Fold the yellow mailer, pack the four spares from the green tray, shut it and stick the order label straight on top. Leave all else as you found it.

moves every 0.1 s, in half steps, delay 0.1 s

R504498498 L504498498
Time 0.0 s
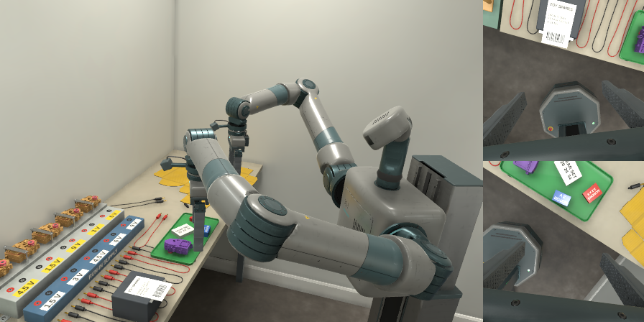C522 R505658591500600500487500599128e571584644 L482653483500600500487500599128e518597406

R504496498 L502496499
R504490498e495492498 L502490499e499494503
R501480497e495482498 L502482499e499486503
R501470497e495470498 L503472497e498476501
R501462497e495462498 L503464497e498468501
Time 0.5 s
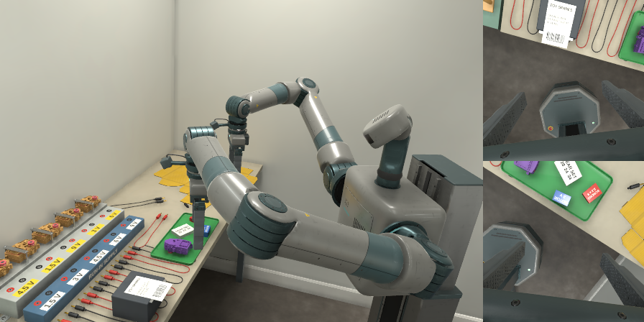C522 R505656591500600500487500599128e571582644 L482651483500600500487500599128e518594406

R504454498e497454499 L503454497e498458501
R504446498e497448499 L504446498e499450503
R504438498e497444497 L502436499e500446504
R502434499e497442497 L502434499e500446504
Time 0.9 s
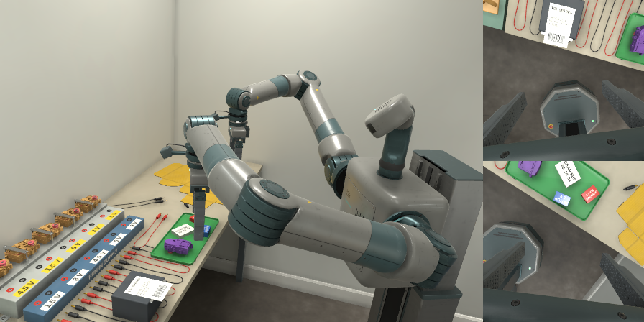C522 R505647591500600500487500599128e571574644 L482642483500600500487500599128e518586406

R502436499e497442497 L502436499e500446504
R502442499e497444497 L504444498e499448503
R504446498e497446497 L504446498e499450503
R504446498e497448497 L504448498e499452503
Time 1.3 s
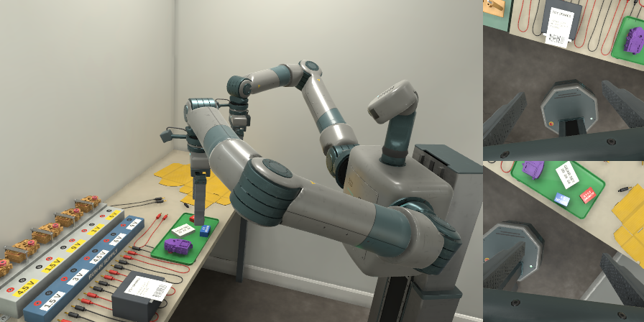C522 R505637591500600500487500599128e572564644 L482632483500600500487500599128e518577406

R503446497e495450498 L503448497e499452503
R501448497e495450498 L503450497e499454503
R502450499e495452498 L503450497e499454503
R504450498e496452500 L502452499e497456503
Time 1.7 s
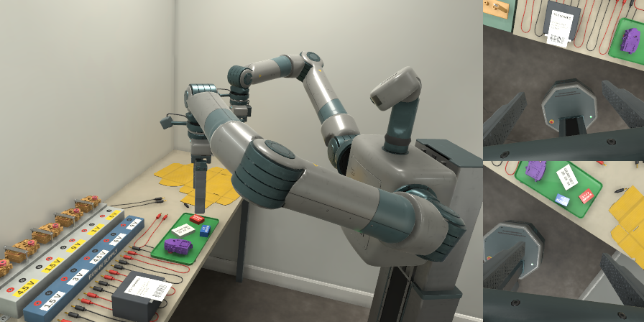C522 R505628591500600500487500599128e572556644 L482623483500600500487500599128e518568406

R504450498e496450500 L502450499e497454503
R504446498e495446498 L504446498e497452503
R504446498e495446498 L504446498e499450503
R503446497e495446498 L503448497e499450503
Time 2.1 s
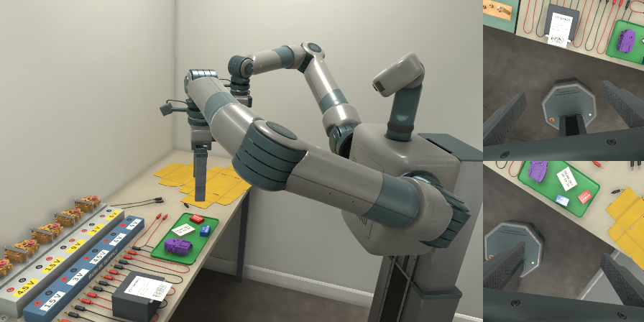C522 R505620591500600500487500599128e572547644 L482614483500600500487500599128e518559406

R503448497e495448498 L503450497e499452503
R501448497e495450498 L503450497e499454503
R502448499e495452498 L504448498e497454503
R504450498e496450500 L504448498e497454503
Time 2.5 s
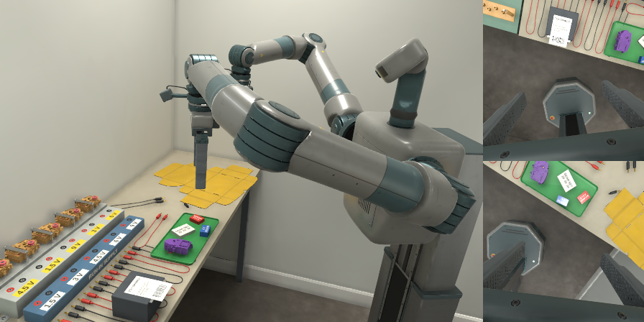C522 R505611591500600500487500599128e572538644 L482606483500600500487500599128e518551406

R504446498e496448500 L504446498e497450503
R504444498e495444498 L504446498e497450503
R504442498e495444498 L503444497e497448503
R504444498e495444498 L501444497e497448503
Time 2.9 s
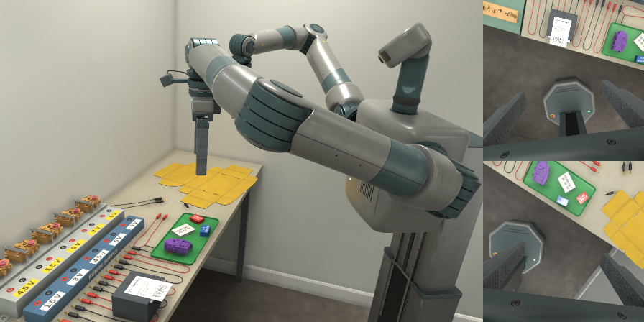C522 R505602591500600500487500599128e572529644 L482597483500600500487500599128e518542406

R503442497e495444498 L501442497e499446503
R503444497e495444498 L504444498e497448503
R503444497e495444498 L504444498e497448503
R504442498e495444498 L504444498e497448503
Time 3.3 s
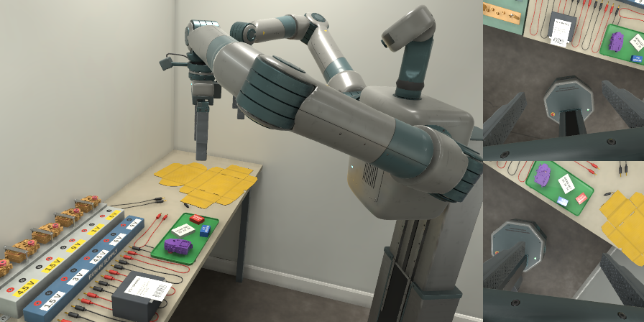C522 R505593591500600500487500599128e572520644 L482588483500600500487500599128e518532406

R504442498e495444498 L504444498e499448503
R504442498e497444497 L504444498e499448503
R504446498e495446498 L504446498e499450503
R504450498e495446498 L503448497e497452503
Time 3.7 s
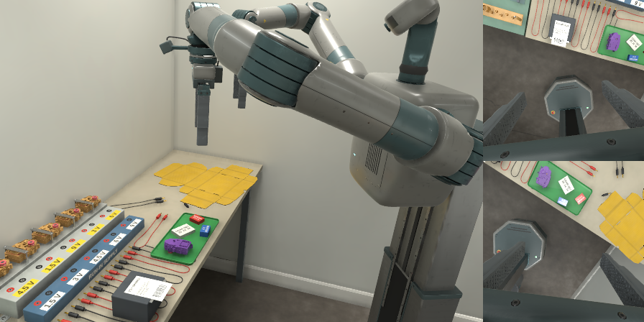C522 R505583591500600500487500599128e572511644 L482578483500600500487500599128e518523406

R504456498e493450499 L503454497e496454502
R501464497e493456499 L503464497e496462502
R503472497e493468499 L503474497e496472502
R503482497 L504484498
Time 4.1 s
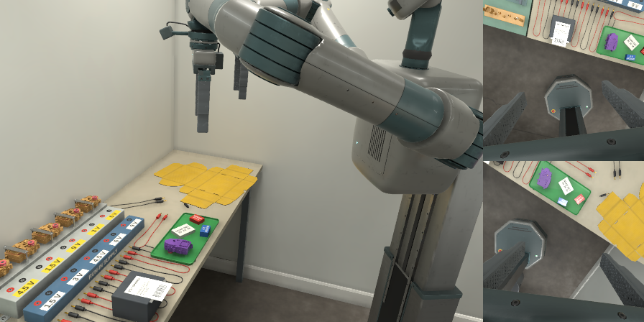C522 R505577591500600500487500599128e571503644 L482572483500600500487500599128e518516406

hold
hold
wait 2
L503496497
R505500496498504501500
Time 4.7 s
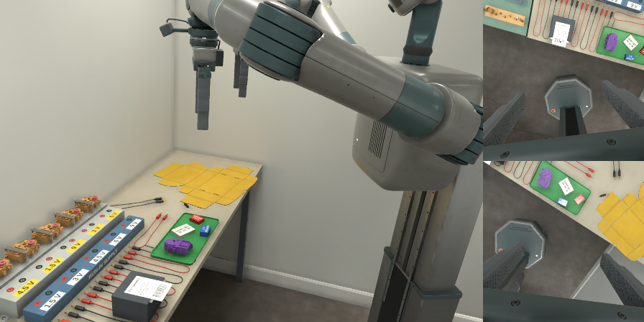C522 R505576591500600500487500599128e571502644 L482571483500600500487500599128e518515406

R503502492496506500500
R503506488491512500500
R502508484488516498500
R503512481484520498500
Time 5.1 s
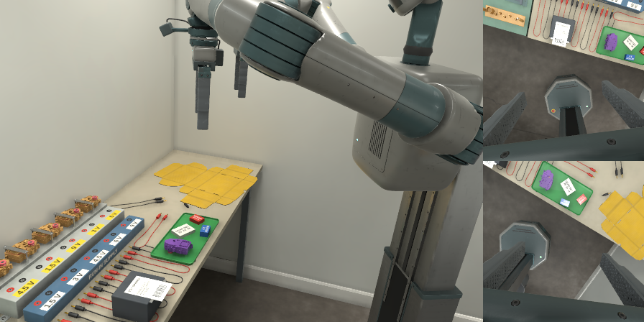C522 R505577590501600495492505600128e572504645 L482571483500600500487500599128e518515406

R503514477481524497500
R503518471476528495500
R501518467473532494500
R499520463470538491500
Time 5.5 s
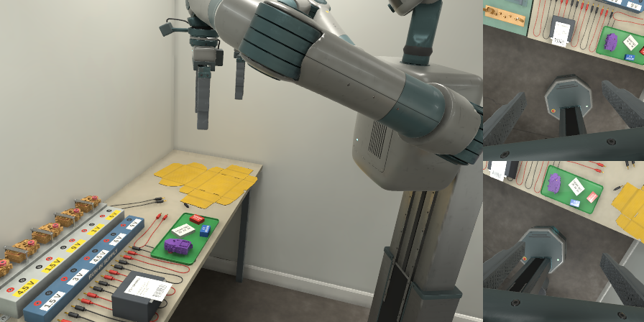C522 R505581585501598483508517598128e572510649 L482571483500600500487500599128e518515406

R498518460467542490500
R496518456466546486500
R495516452462548484500
R493514449459552481500
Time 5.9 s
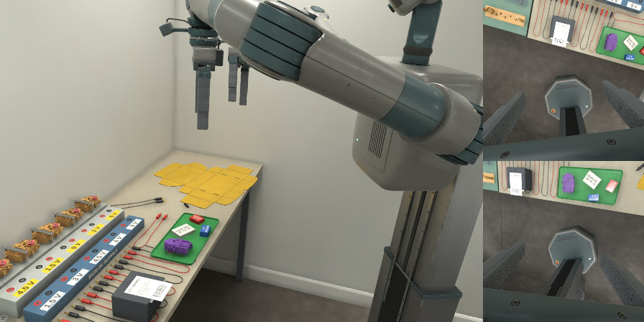C522 R504584578502593463535534587128e573519652 L482571483500600500487500599128e518515406

R490512446457556475500
R487510445452558471500
R483506446450560465500
R479504446448562461500
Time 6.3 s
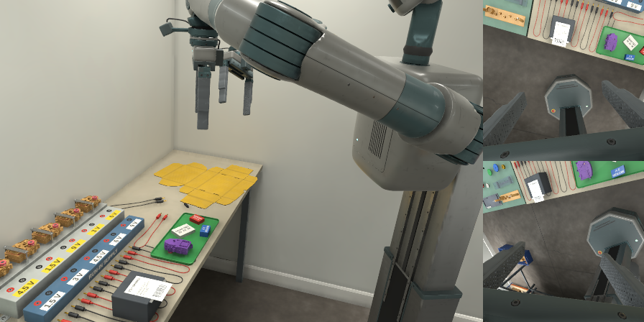C522 R501587569500579439567545558128e574531656 L482571483500600500487500599128e518515406

R473498448446564456500e505592515
R470496450443564449500e503598512
R465494454440564443500
R460494458437562436500
